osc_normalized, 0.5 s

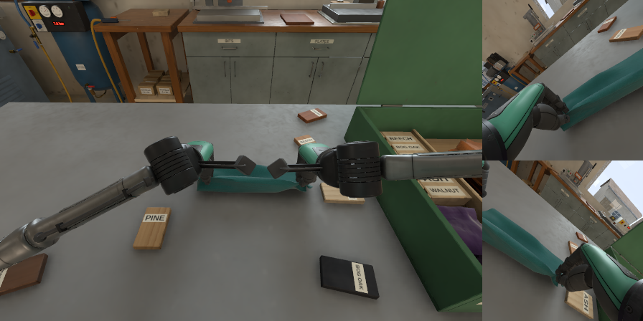R 514 -141 862, 18 0 -98, 98 0 18, 0, tips 14 39 125, 21 50 125, 3 49 126, -12 47 122, -28 49 110. L 527 79 858, 19 0 -98, -98 0 -19, 0, tips 14 -37 126, 20 -52 126, 4 -50 127, -12 -47 122, -28 -49 109. Base. Head 0 32. Camera 174 0 1240, 73 0 -68, 0 -100 0

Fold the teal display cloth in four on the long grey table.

[-0.168, 0.001, -0.148, 0.002, -0.022, 0.001, 1.00, 0.000, 0.000, 0.000, 0.000, 0.000, 0.000, 0.000, 0.000, 0.000, 0.000, 0.000, 0.000, 0.000, 0.000, 0.000, -0.158, -0.002, -0.130, 0.001, -0.017, 0.000, 0.99, 0.000, 0.000, 0.000, 0.000, 0.000, 0.000, 0.000, 0.000, 0.000, 0.000, 0.000, 0.000, 0.000, 0.000, 0.000, 0.000, 0.000, 0.000, 0.000, 0.000]
